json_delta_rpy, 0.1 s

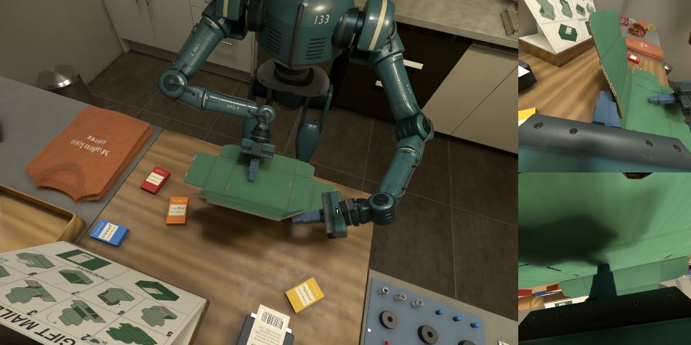R 431 -39 818, 76 2 -65, -2 100 0, 0. L 597 128 935, 21 -89 -40, -97 -23 -2, 0. Base. Camera 906 71 1594, -54 -10 -84, -26 96 5

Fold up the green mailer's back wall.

{"left": {"position": {"x": -27.2, "y": 0.1, "z": 3.7}, "rotation": {"roll": 1.8, "pitch": 0.2, "yaw": -1.5}}}
